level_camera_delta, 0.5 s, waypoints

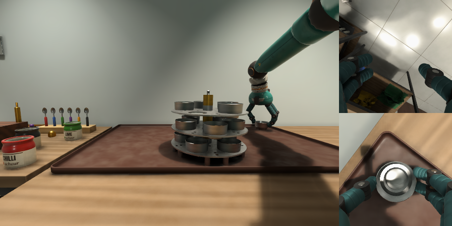R 413 120 678, 27 93 24, 65 0 -76, 48, tips 0 -33 145, 12 32 147, -12 33 147. L -509 -17 -97, 0 100 0, -85 0 -53, 66, tips 0 42 145, 12 -41 147, -12 -40 147. Base. Head -46 7. Camera 160, 0 12 99, 100 0 0

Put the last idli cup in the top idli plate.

R480440460500500501485t500511498i500492499m500492498 L500500500501500499501t500500500i500500500m500500500 B500500500 E501500
